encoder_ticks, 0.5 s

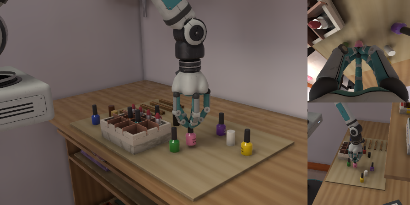R joints 14 33 111 0 36 63, 539 -123 947, 0 0 -100, 21 -98 0, 10, tips 0 -14 146, 12 -4 145, 7 10 146, -8 10 146, -13 -4 145. Torso joints 766. Base. Camera -30 -738 1270, 56 78 -30, 80 -59 -5
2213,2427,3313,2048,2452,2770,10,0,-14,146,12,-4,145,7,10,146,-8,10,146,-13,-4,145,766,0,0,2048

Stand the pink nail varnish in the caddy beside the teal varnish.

2147,2252,3450,2048,2491,2836,0,0,-6,141,0,0,138,-1,-1,137,1,-1,138,-1,-1,138,766,0,0,2048
